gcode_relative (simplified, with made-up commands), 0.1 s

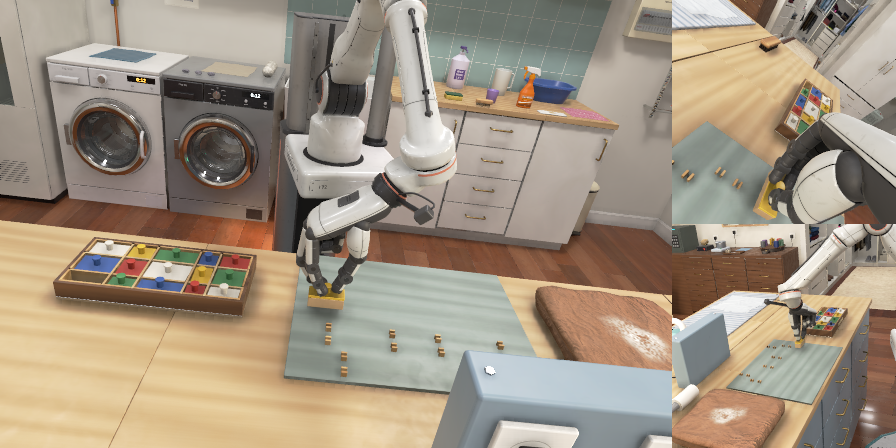R 590 -128 73, 1 0 -100, -23 -97 0, 5, tips 21 52 176, 33 78 178, 9 79 178, -14 57 86, -30 57 77. Base. Camera 1259 -342 579, -84 26 -48, 23 96 12

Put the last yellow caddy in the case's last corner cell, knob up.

G91 G1 X-2.0 Y-9.5 Z15.1 A0.0 B0.0 C0.0 S0.0
M100 (ring) 0.1 0.0 -1.2
M100 (little) 0.1 0.0 -1.0
